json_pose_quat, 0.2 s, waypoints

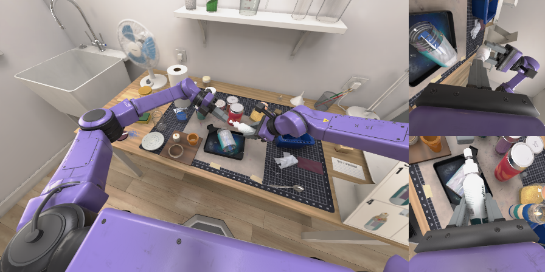R 523 -103 149, 38 45 -81, 92 -31 25, 38. L 556 12 174, -25 -87 -42, -12 -40 91, 0. Base. Head 12 53. Camera 123 15 610, 59 12 -80, 20 -98 0
{"right": {"position": [0.523, -0.103, 0.149], "rotation": [0.067, -0.752, -0.582, -0.303], "gripper": 0.038}, "left": {"position": [0.556, 0.012, 0.174], "rotation": [0.533, 0.835, -0.119, -0.072], "gripper": 0.000}, "base": [0.000, 0.000, 0.000], "head": [0.204, 0.930]}

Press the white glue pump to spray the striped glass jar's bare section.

{"right": {"position": [0.520, -0.116, 0.149], "rotation": [0.063, -0.771, -0.557, -0.303], "gripper": 0.026}, "left": {"position": [0.562, 0.032, 0.176], "rotation": [0.515, 0.849, -0.107, -0.051]}}
